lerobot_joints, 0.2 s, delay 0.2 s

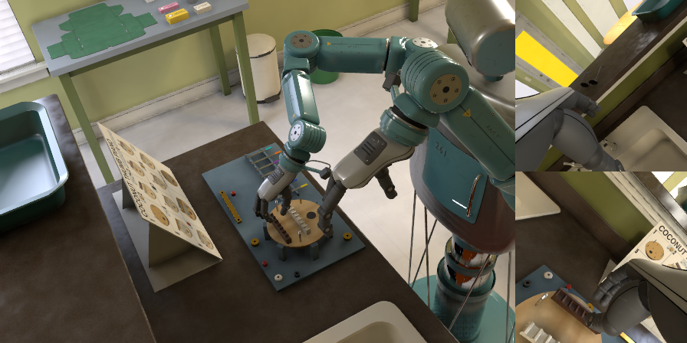R joints 105 39 -106 109 54 -68 82, 541 -155 125, 4 0 -100, 100 -2 4, 22, tips 15 28 124, 21 65 125, 4 65 125. L joints 127 20 -56 45 63 -108 19, 564 240 525, 0 0 -100, -100 0 0, 96, tips 15 12 123, 21 -106 124, 4 -106 125. Torso joints 353. Base. Camera 876 701 1137, -25 -69 -68, -89 44 -13
{"right_j1.pos": 104.8, "right_j2.pos": 39.3, "right_j3.pos": -106.3, "right_j4.pos": 109.0, "right_j5.pos": 54.2, "right_j6.pos": -67.9, "right_j7.pos": 81.6, "right_grip.pos": 23, "right_thumb_x.pos": 15.1, "right_thumb_y.pos": 27.9, "right_thumb_z.pos": 124.3, "right_index_x.pos": 21.3, "right_index_y.pos": 65.0, "right_index_z.pos": 125.2, "right_middle_x.pos": 4.5, "right_middle_y.pos": 65.1, "right_middle_z.pos": 125.0, "left_j1.pos": 126.6, "left_j2.pos": 19.8, "left_j3.pos": -56.3, "left_j4.pos": 45.2, "left_j5.pos": 62.9, "left_j6.pos": -107.9, "left_j7.pos": 19.4, "left_grip.pos": 100, "left_thumb_x.pos": 15.2, "left_thumb_y.pos": 12.0, "left_thumb_z.pos": 123.1, "left_index_x.pos": 21.2, "left_index_y.pos": -105.6, "left_index_z.pos": 124.2, "left_middle_x.pos": 4.1, "left_middle_y.pos": -106.2, "left_middle_z.pos": 125.3, "t1.pos": 353.2, "forward.pos": 0.0, "left.pos": 0.0, "turn_left.pos": 0.0}

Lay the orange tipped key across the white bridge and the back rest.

{"right_j1.pos": 106.3, "right_j2.pos": 48.8, "right_j3.pos": -105.9, "right_j4.pos": 113.3, "right_j5.pos": 55.4, "right_j6.pos": -66.3, "right_j7.pos": 75.5, "right_grip.pos": 23, "right_thumb_x.pos": 15.2, "right_thumb_y.pos": 28.0, "right_thumb_z.pos": 124.4, "right_index_x.pos": 21.3, "right_index_y.pos": 65.2, "right_index_z.pos": 125.1, "right_middle_x.pos": 4.5, "right_middle_y.pos": 65.0, "right_middle_z.pos": 125.0, "left_j1.pos": 126.5, "left_j2.pos": 20.0, "left_j3.pos": -56.3, "left_j4.pos": 45.5, "left_j5.pos": 62.9, "left_j6.pos": -107.9, "left_j7.pos": 19.6, "left_grip.pos": 100, "left_thumb_x.pos": 15.2, "left_thumb_y.pos": 12.0, "left_thumb_z.pos": 123.1, "left_index_x.pos": 21.2, "left_index_y.pos": -105.6, "left_index_z.pos": 124.2, "left_middle_x.pos": 4.1, "left_middle_y.pos": -106.2, "left_middle_z.pos": 125.3, "t1.pos": 353.7, "forward.pos": -0.1, "left.pos": -0.2, "turn_left.pos": 0.0}
